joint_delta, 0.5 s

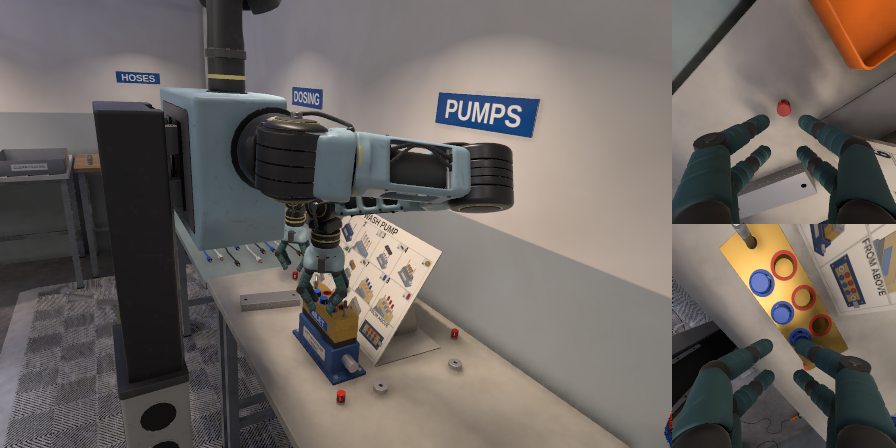R joints 87 22 -116 134 -112 73 -29, 231 -43 967, 0 0 -100, 82 -57 0, 21, tips 19 -19 131, 19 18 131, -19 18 131, -19 -18 131. L joints 58 78 -98 111 -114 57 1, 344 358 864, 0 0 -100, 77 -64 0, 28, tips 19 22 131, 19 -22 131, -19 -22 131, -19 22 131. Torso joints 805. Base. Camera -144 -723 1410, 48 82 -32, 87 -49 5

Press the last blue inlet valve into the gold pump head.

R482495480482474487498501t500500500i500501500m500501500r500499500 L500499500497502500497500t500500500i500500500m500500500r500500500 B500500500
